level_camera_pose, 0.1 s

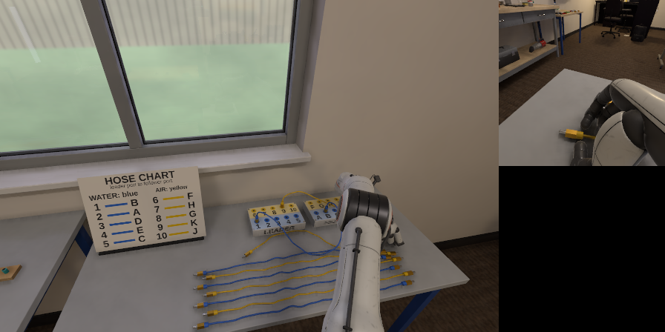R 576 770 625, 50 85 16, 30 0 -95, 12, tips 21 43 155, 25 89 158, 9 63 96, -14 59 84, -31 57 78. Base. Camera 775, 0 56 83, 100 0 0
R644693406550585516530500405012t500500500i500500500m500500500r500500500l500500500 B500500500

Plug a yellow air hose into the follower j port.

R644693406550585516530500405011t502501499i500500499m499499507r500499505l501500505
